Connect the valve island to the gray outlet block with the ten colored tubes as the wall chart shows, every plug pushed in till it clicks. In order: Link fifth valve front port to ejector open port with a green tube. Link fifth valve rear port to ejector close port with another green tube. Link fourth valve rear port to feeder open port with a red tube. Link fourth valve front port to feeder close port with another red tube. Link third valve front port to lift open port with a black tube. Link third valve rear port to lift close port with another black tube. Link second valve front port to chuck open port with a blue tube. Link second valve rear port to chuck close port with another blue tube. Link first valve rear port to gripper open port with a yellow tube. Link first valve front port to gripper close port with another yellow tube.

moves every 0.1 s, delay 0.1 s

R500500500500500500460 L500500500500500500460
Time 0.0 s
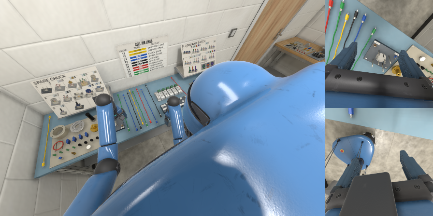C556 R518690352500600500569500572094e530653276 L428666336500600500431500428094e443632261 E454556

R492498500502500501460 L496502499501495501460
R479496501504499502460 L489507498501488502460
R466495499506498504461 L485510496502484503500
R457493495507497505500 L483509496502483504460
R453492489507496507500 L483509496502483503460
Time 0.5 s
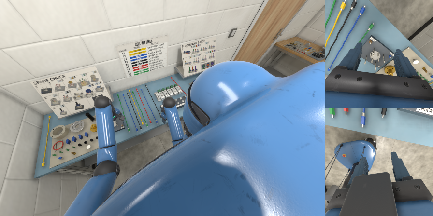C556 R509689352497600506568498573055e531653275 L423669335497600501443499418073e442633259 E454556

R452493484507496508500 L484509496502483503469
R453494477506495509500 L484509495502482504500
R456494471505494510500 L484508494501482503500
R461494467504493510500 L484507493501483503500
R465494462503492510500 L483506493501483503500
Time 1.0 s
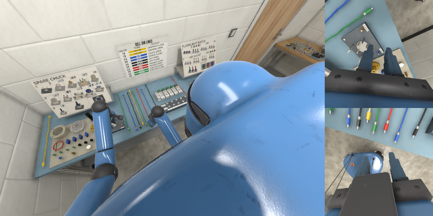C556 R484685342482597517562498579045e538652269 L414674332490600502474499404027e440635256 E454556

R468494458503491510500 L483506492500483503500
R471493456504490510500 L483506491500482502500
R475491456504488511500 L482505491500482502500
R478489457505487512500 L482504491499483502500
R481488462506488511500 L482503491499483501500
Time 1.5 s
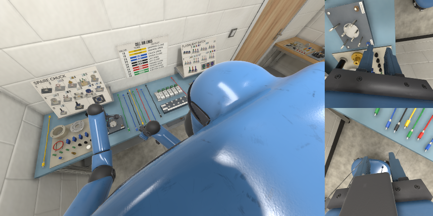C556 R465681317459589519544501590045e554648266 L404678327485599498511499401027e438636255 E454556

R484488469505490510500 L480503490498482500500
R489491480503493508500 L479504490497482499500
R495496492 L478503491497483499500
L478502492497483499500
L478502491496483498500
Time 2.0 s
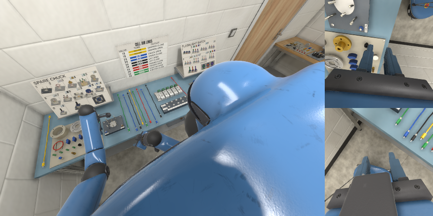C556 R459676305446582518533500594045e565645270 L392680322488599488543494410027e432633256 E454556

L478501491496483497500
L479500491496484496500
L480499491496484496500
L480499491495483496500
L481498491495483496500
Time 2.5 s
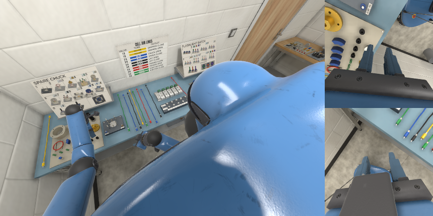C556 R459676305446582518533501595045e565645269 L380680317501598478569484430027e422625261 E454556

L481497491496484496500
L482497490496484496500
L482496489496484496500
L487496491498488496500
hold
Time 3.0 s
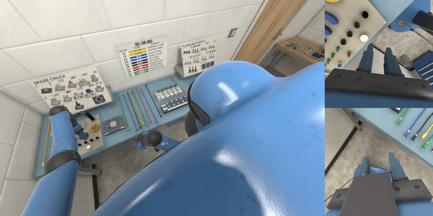C556 R459676305446582518533501595045e565645269 L370679312516595473585472456027e409612265 E454556

L499499500500499500500
hold
hold
hold
B501497497
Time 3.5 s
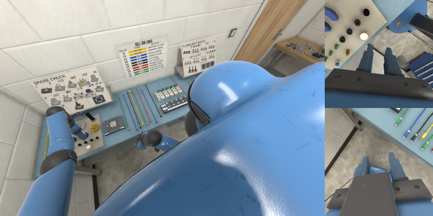C556 R459676305446582518533501595045e565645269 L369679311518595473586472458027e407610265 E454556

B502490489
B505481479
B507472469
B509463460
B510454451
